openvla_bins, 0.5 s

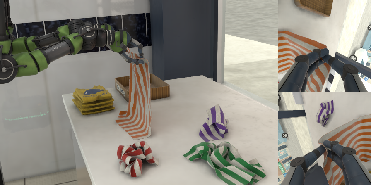R 5 -137 1446, 71 57 42, -65 75 8, 0, tips 0 -5 146, 12 5 148, -12 5 147. L -77 -209 1685, 71 57 42, 61 -79 5, 0, tips 0 2 144, 12 1 146, -12 -4 148. Base. Camera 644, -5 -95 -30

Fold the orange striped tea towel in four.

158 153 147 122 123 146 0 128 128 128 128 128 128 128 128 128 159 153 146 121 122 147 0 128 128 128 128 128 128 128 128 128 128 128 128
